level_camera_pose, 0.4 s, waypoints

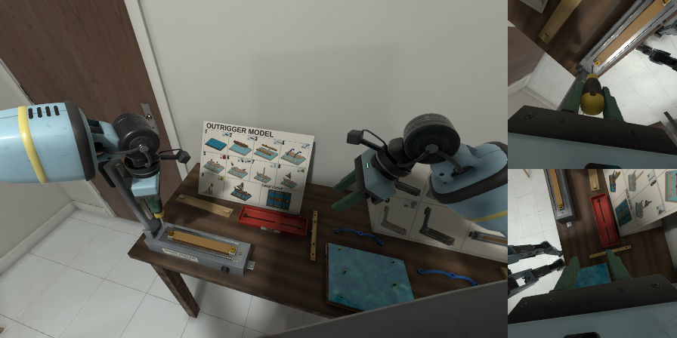R 204 371 326, -44 88 15, 30 -1 95, 50. L -259 417 348, -15 99 4, 28 8 -96, 33. Base. Head -10 41. Camera 642, 0 66 76, 100 0 0
R551593331456588515530499595050 L435604337485599504528508404033 B500500500 E500500

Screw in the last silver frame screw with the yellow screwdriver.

R551593331456588515530499595060 L435605338485599504442495419000
